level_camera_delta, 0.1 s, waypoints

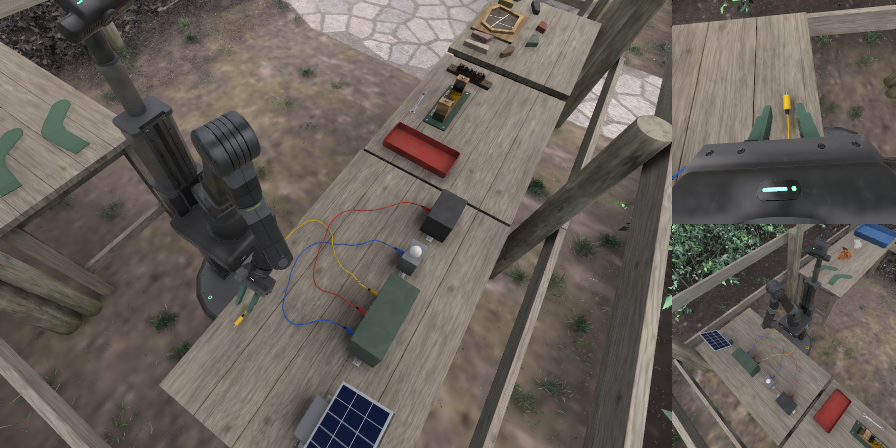R -229 1013 289, -39 70 -60, -84 0 54, 34. Base. Camera 1087, 5 86 50, 100 -5 0

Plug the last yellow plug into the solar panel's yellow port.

R500501500500498500500 B500500500
